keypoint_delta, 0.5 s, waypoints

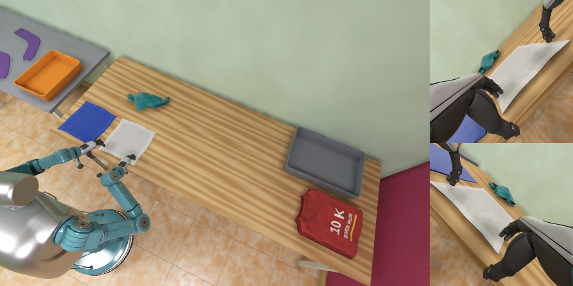R -418 1265 447, 5 98 17, 29 -18 94, 75, tips 15 2 125, 21 92 126, 4 92 125. L -621 1266 536, 9 98 15, -51 17 -84, 75, tips 15 -2 124, 21 -92 125, 4 -92 126. Base. Camera 1296, 7 90 44, 100 -8 0

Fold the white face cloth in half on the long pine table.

R498521499499501496501500505t500500500i500500500m500500500 L499520499503500504499501497t500499500i500500500m500500500 B500500500
